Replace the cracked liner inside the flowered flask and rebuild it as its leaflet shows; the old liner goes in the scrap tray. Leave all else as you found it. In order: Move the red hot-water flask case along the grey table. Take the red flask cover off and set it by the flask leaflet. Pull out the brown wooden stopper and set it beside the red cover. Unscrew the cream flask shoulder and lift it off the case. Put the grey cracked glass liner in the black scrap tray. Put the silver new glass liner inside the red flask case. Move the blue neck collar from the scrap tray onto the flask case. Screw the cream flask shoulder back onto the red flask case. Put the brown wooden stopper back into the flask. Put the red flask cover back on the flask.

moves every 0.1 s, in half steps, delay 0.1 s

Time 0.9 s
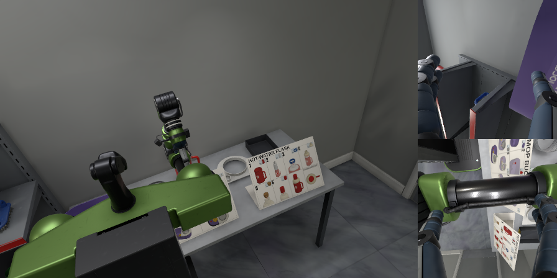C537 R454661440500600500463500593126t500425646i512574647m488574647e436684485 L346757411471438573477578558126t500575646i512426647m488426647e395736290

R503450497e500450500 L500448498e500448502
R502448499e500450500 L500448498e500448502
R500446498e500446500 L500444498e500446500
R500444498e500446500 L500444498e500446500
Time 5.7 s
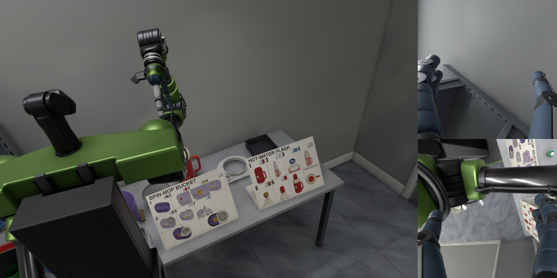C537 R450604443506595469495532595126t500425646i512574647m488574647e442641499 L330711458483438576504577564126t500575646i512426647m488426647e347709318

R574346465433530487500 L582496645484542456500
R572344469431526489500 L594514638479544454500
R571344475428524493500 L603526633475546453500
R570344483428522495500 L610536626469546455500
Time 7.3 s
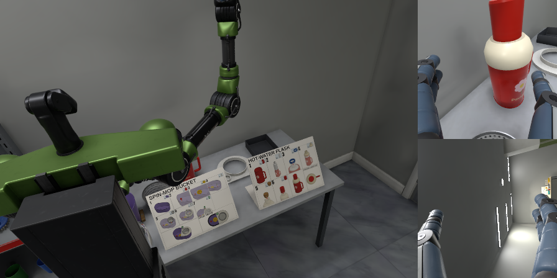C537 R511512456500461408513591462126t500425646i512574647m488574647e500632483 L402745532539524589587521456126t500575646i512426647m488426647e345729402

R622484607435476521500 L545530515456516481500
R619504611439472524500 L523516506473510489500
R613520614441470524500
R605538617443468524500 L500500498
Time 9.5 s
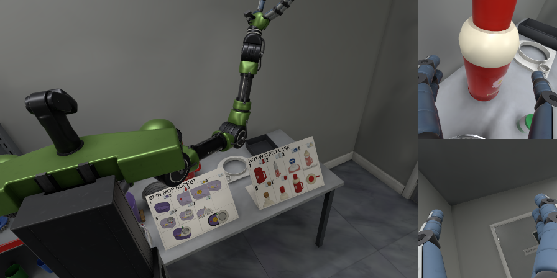C537 R561544526562422501533525409126t500425646i512574647m488574647e504666475 L410750534551539577584500445126t500575646i512426647m488426647e348724416

hold
hold
R497542530487488509500
R496586562474478517500
R489624587466470523500
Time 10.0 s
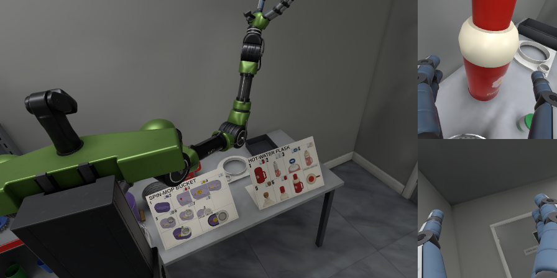C537 R561548529564424506535523409126t500425646i512574647m488574647e503669474 L410750534551539577584500445126t500575646i512426647m488426647e348725416

R481634590465468525500
R469638585465466525500
R462640580465466525500
R452640573465466525500
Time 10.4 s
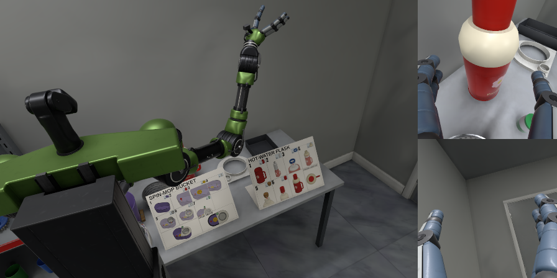C537 R558571545570437533549510414126t500425646i512574647m488574647e498681472 L410750534551539577584500445126t500575646i512426647m488426647e348724416

R445642567467468525500
R436642560467468523500
R426642553467468523500
R419640544468470521500
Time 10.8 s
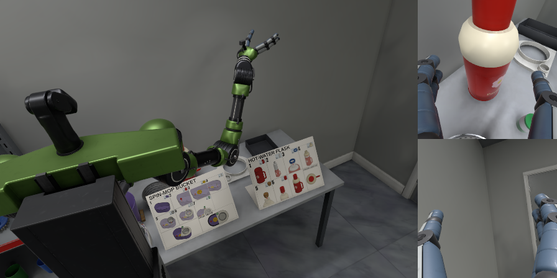C537 R550593556570453554562503422126t500425646i512574647m488574647e493689470 L410750534551539577584500445126t500575646i512426647m488426647e348725416

R412638537468470521500
R406636531468470521500
R403634522468470519500
R398632514468470519500
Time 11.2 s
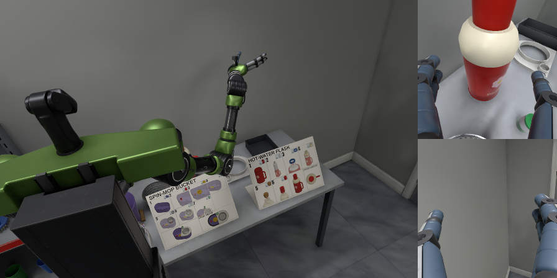C537 R534620565562476575577498436126t500425646i512574647m488574647e484701465 L410750534551539577584500445126t500575646i512426647m488426647e348724416

R393630505468470517500
R388628496468470517500
R387626488466472517500
R383622480466472517500
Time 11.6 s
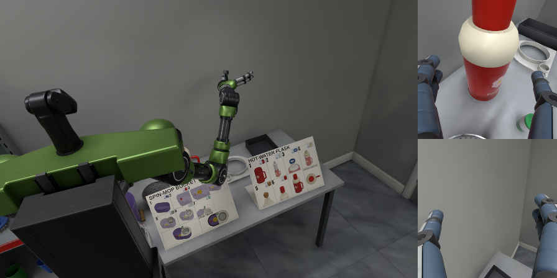C537 R518641566551494586586496449126t500425646i512574647m488574647e478708460 L410750534551539577584500445126t500575646i512426647m488426647e348724416

R382618474468472515500
R381616464468472515500
R380612455469472513500
R381610447467472513500
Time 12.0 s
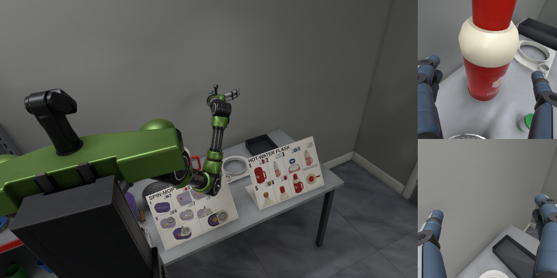C537 R495665562534518592594496466126t500425646i512574647m488574647e468718450 L410750534551539577584500445126t500575646i512426647m488426647e348724416

R379606441467472511500
R380602433467472511500
R383596424467472509500
R388588420467474507500
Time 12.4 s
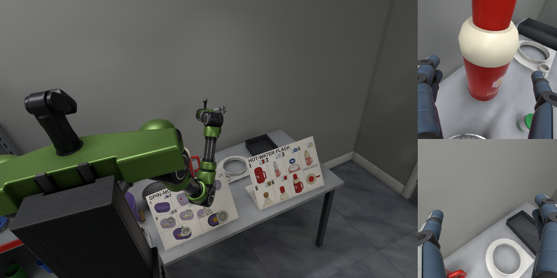C537 R475683552518537591598497482126t500425646i512574647m488574647e461724440 L410750534551539577584500445126t500575646i512426647m488426647e348724416

R398580419469476507500
R413566425473478505500
R429554430478482504500
R438544435482484502500
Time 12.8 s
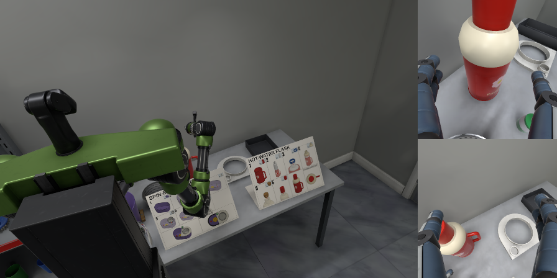C537 R458697539504552585600498496126t500425646i512574647m488574647e455728431 L410750534551539577584500445126t500575646i512426647m488426647e348724416

R442540438482484502500
R442540438482484502500
R446538440482486502500
R460526456488490501500
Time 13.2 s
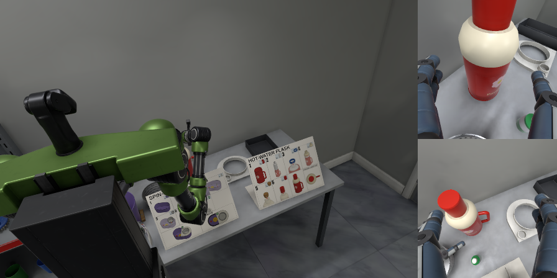C537 R448705529496561579600499505126t500425646i512574647m488574647e452730424 L410750534551539577584500445126t500575646i512426647m488426647e348724416

R478514476
hold
hold
hold
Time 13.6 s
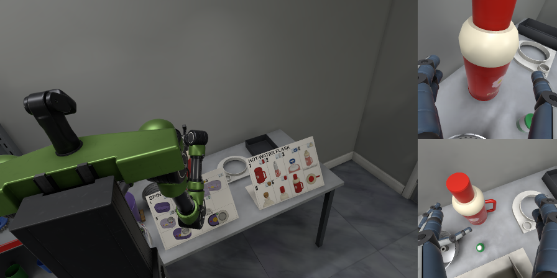C537 R444708524494564576600500509126t500425646i512574647m488574647e452731422 L410750534551539577584500445126t500575646i512426647m488426647e348724416

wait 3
L498496496
R500498498
hold
L498498498
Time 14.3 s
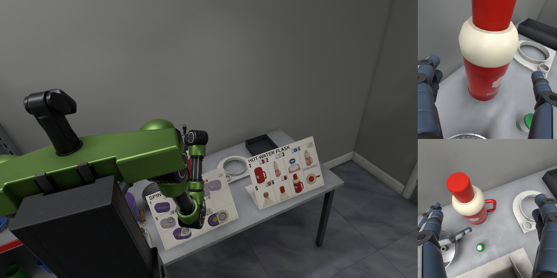C537 R444708525494564576600500509126t500425646i512574647m488574647e452731422 L410750534551539577584500445126t500575646i512426647m488426647e348725416

hold
R498498498
hold
L504504504
L511516513
L523528531
L535542548
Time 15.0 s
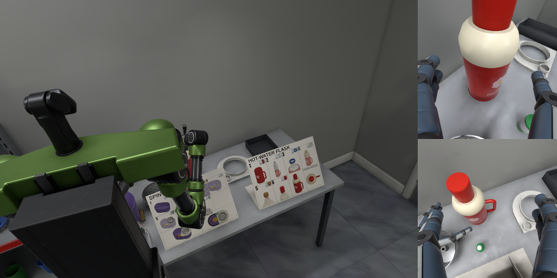C537 R444707525494564576600500509126t500425646i512574647m488574647e452731422 L411752535551539577584500445126t500575646i512426647m488426647e349723419

L544542561502500502500
L546540563
L540532556
L531524547
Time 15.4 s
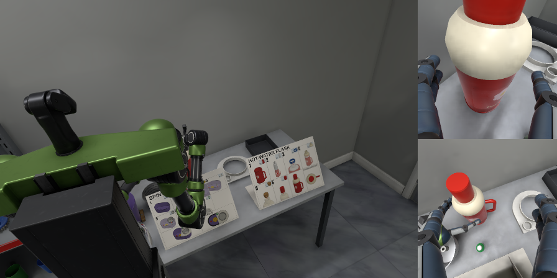C537 R444708525494564576600500508126t500425646i512574647m488574647e452731422 L418759546550539577583501445126t500575646i512426647m488426647e355714433

L521516532
L510506517
hold
L500498500
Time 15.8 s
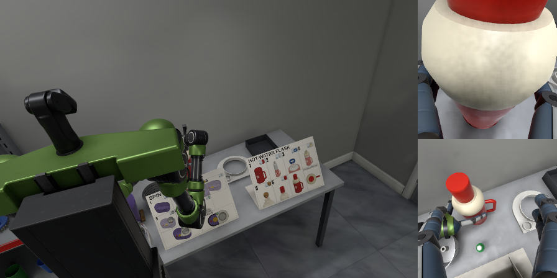C537 R444708525494564576600500509126t500425646i512574647m488574647e452731422 L422762551550539577584501445126t500575646i512426647m488426647e357708440

hold
hold
Lt500496500i500504500m500504500
Lt500488500i500512500m500512500
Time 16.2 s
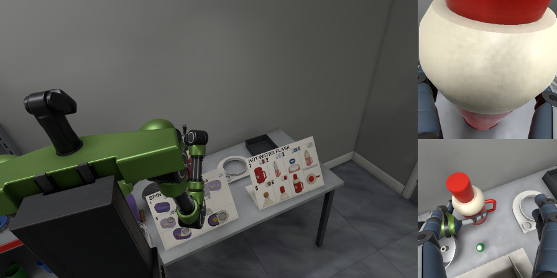C537 R444708525494564576600500509126t500425646i512574647m488574647e452731422 L422762552550539577584501445126t500574646i512427647m488427647e357708441

hold
Lt500489499i500511499m500511499
Lt500496501i500502501m500503501
Lt500481504i500514504m500514504
Lt500465503i500525504m500526504
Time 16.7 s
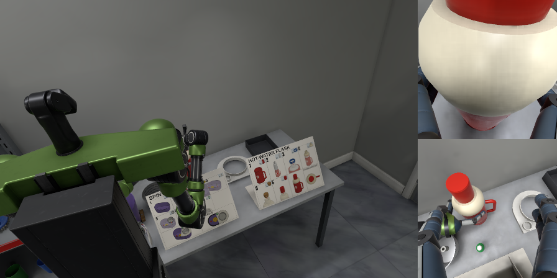C537 R444708525494564576600500509126t500425646i512574647m488574647e452731422 L422762552550539577584501445112t500565645i512436646m488436646e357708441

Lt500462502i500530503m500530503
Lt500461499i500533501m500533501
hold
hold
hold
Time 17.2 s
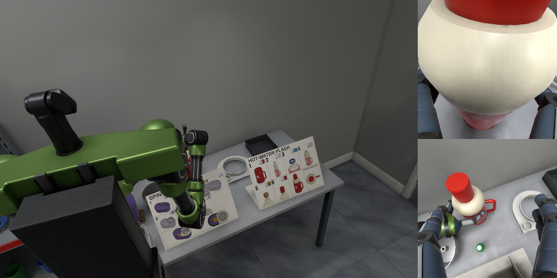C537 R444708525494564576600500509126t500425646i512574647m488574647e452731422 L422762552550539577584501445108t500562646i512437647m488437647e357708441

hold
L498484496
L498468496
L498440498
L498418498
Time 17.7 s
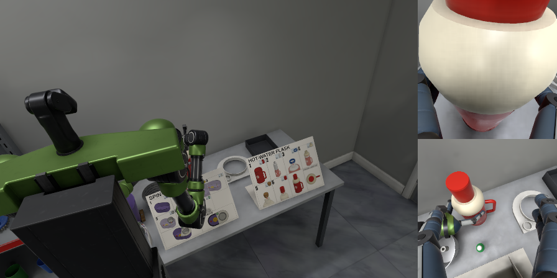C537 R444708525494564576600500509126t500425646i512574647m488574647e452731422 L422759552550540577584501445108t500562646i512437647m488437647e357710438

L489410493500492498500
L479418486500484498500
L466430480502472498500
L454440475502462500500
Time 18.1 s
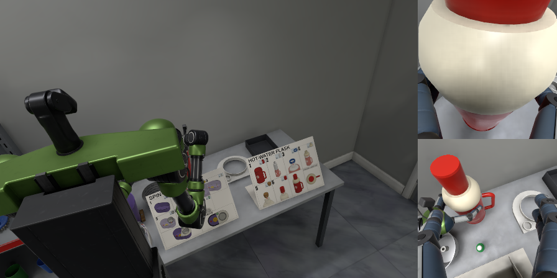C537 R444708525494564576600500509126t500425646i512574647m488574647e452731422 L420747551546540579586500450108t500562646i512437647m488437647e356714433

L447448472502456500500
L445448472502454498500
L445450472502454498500
L445450472502454498500
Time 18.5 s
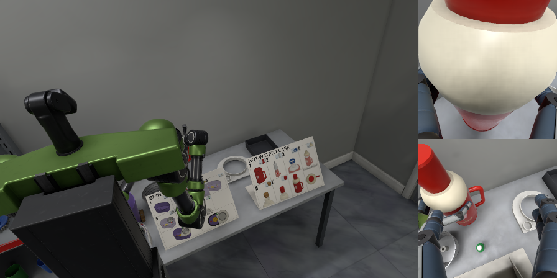C537 R444708525494564576600500509126t500425646i512574647m488574647e452731422 L409738546522540589597501476108t500562646i512437647m488437647e353723419

L445452472502454500500
L445452472502454500500
L445452472502454500500
L444450474502454498500
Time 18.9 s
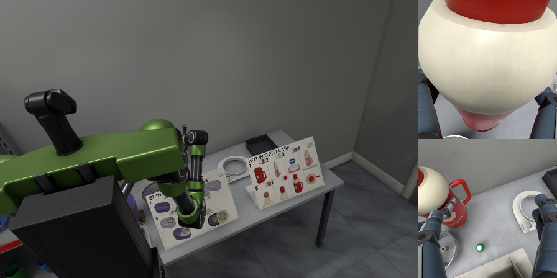C537 R444708525494564576600500509126t500425646i512574647m488574647e452731422 L401732543501540592600501499108t500562646i512437647m488437647e353725413

L444452474502454498500
L444452474502454500500
L444454474502454500500
L444454474502452500500
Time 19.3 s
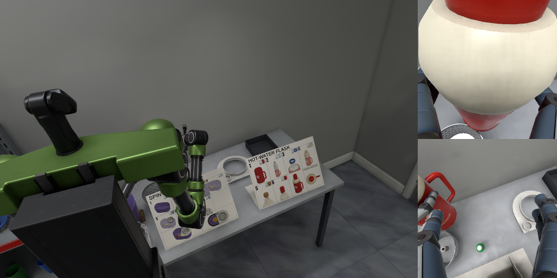C537 R444708525494564576600500509126t500425646i512574647m488574647e452731422 L390724539474540588596500528108t500562646i512437647m488437647e354727409

L444454474502452500500
L444452474502452500500
L444452476500454502500
L444454476500454502500
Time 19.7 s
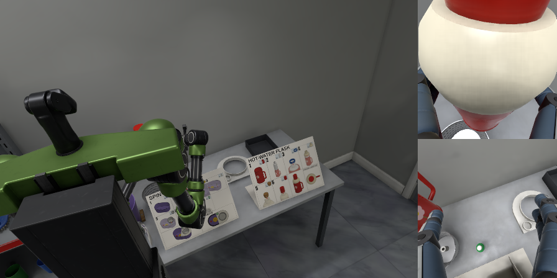C537 R444708525494564576600500509126t500425646i512574647m488574647e452731422 L380717535451539578585500553108t500562646i512437647m488437647e356726409

L442454476500454502500
L442454476500452500500
L442454476500452500500
L444454476500452500500
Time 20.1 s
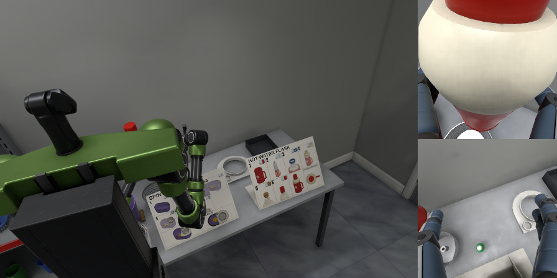C537 R444708525494564576600500509126t500425646i512574647m488574647e452731422 L371711531434539564570500571108t500562646i512437647m488437647e358725412

L444454476500454502500
L444454476500454502500
L442454478500454502500
L442454478500454500500
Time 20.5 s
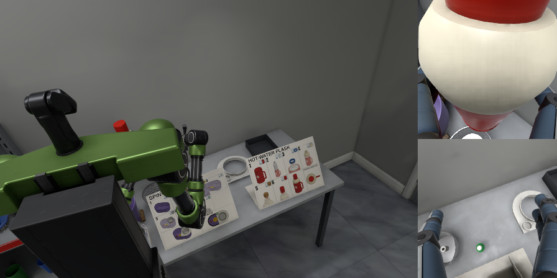C537 R444708525494564576600500509126t500425646i512574647m488574647e452731422 L360703527418539542545500589108t500562646i512437647m488437647e362720420

L442454478500454500500
L446456476500456500500
L454462479500462502500
L463470484500470502500
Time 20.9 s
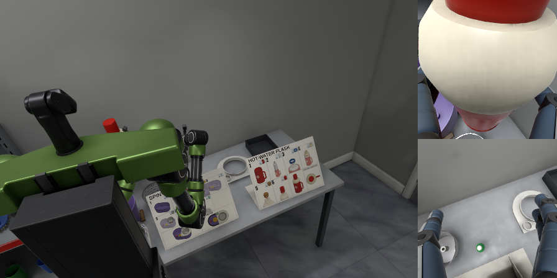C537 R444708525494564576600500509126t500425646i512574647m488574647e452731422 L352697524411539522524500597108t500562646i512437647m488437647e364717425

L477480490
L491488493500492500500
hold
hold
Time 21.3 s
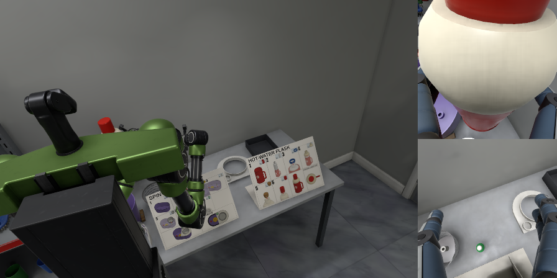C537 R444708525494564576600500509126t500425646i512574647m488574647e452731422 L348694522409539512514501599108t500562646i512437647m488437647e364714429

hold
hold
B500498500
B499495500
B499490501
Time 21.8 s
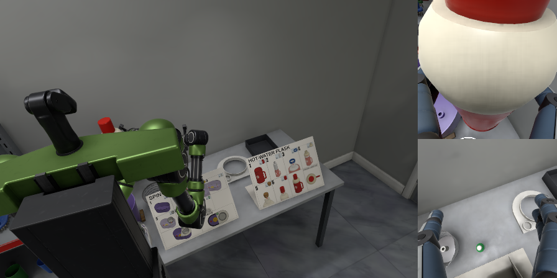C537 R445708525494564576600500509126t500425646i512574647m488574647e453731422 L349694522409539512514501599108t500562646i512437647m488437647e365714429

B499486501
B499482502
B498478502
B497474502
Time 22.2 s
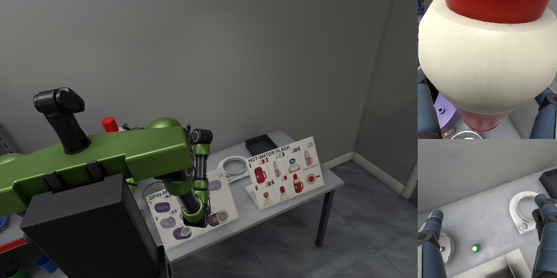C537 R450708526493564576600500509126t500425646i512574647m488574647e457731423 L354694523409539512513501599108t500562646i512437647m488437647e370714430

B497471502
B497468502
B497464503
L500496498 B497460503
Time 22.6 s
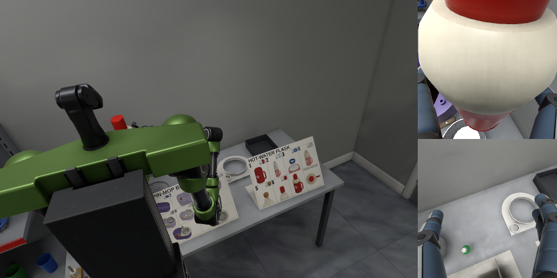C537 R464707528493564576600500510126t500425646i512574647m488574647e473731426 L368694525409539511513501599108t500562646i512437647m488437647e385714432

B496457503
B496454503
B496451504
B496448504
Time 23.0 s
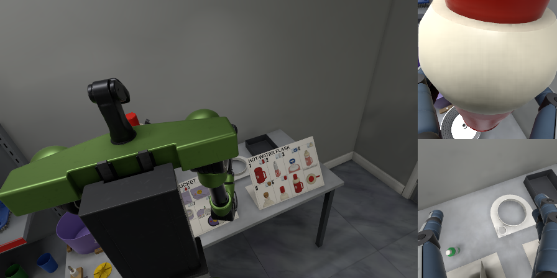C537 R479708531492564576599500511126t500425646i512574647m488574647e487731428 L383694527409539511512501599108t500562646i512437647m488437647e399714434

B495445504
B495443505
B494441505
B494438505
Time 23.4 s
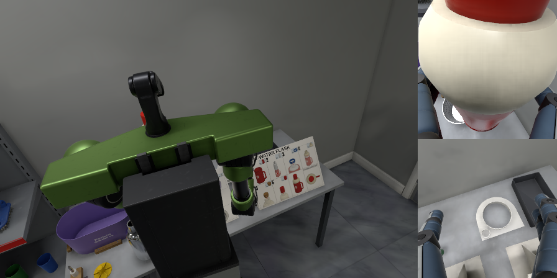C537 R504708537491564576599500512126t500425646i512574647m488574647e515731434 L408694531408539509510501599108t500562646i512437647m488437647e427714438

B494436505
B495435505
B494433505
B494432505
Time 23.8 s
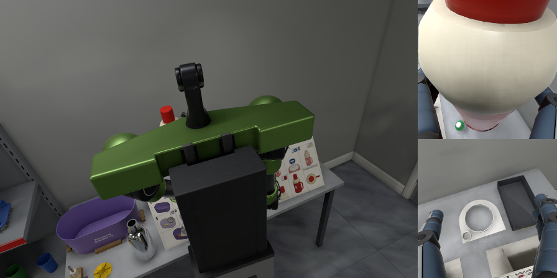C537 R526708541490564576599500513126t500425646i512574647m488574647e535731438 L430694534408539508509501600108t500562646i512437647m488437647e447714442

B494431505
B494430505
B494430506
B494430506
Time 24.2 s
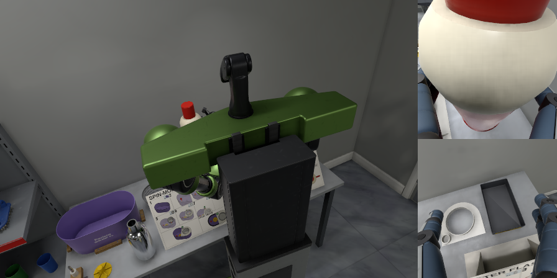C537 R553708548489564576599500515126t500425646i512574647m488574647e563731445 L457694539408539507507501600108t500562646i512437647m488437647e476714447

B494429505
B494429505
B494429506
B494430506
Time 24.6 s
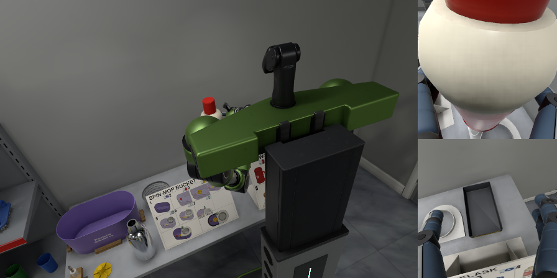C537 R584708556487564576599500517126t500425646i512574647m488574647e600731454 L488694546408539505506501600108t500562646i512437647m488437647e512714454

B494431505
B494432505
B494433505
B494435505
